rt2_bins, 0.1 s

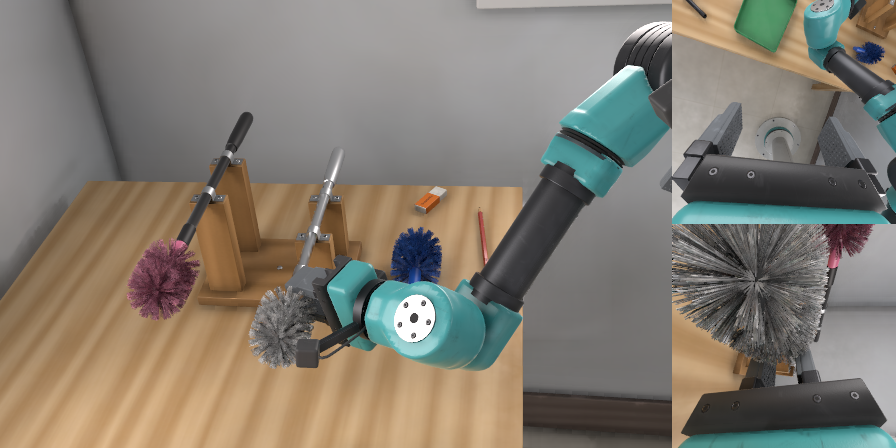R 888 2 918, 81 -56 -20, 22 -3 98, 24. L 513 192 1144, 44 -5 -90, 1 -100 7, 94. Camera 730 769 1575, 12 -80 -59, -99 -7 -10

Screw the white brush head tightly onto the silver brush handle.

0 129 128 129 129 151 128 189 128 128 128 128 128 128 0
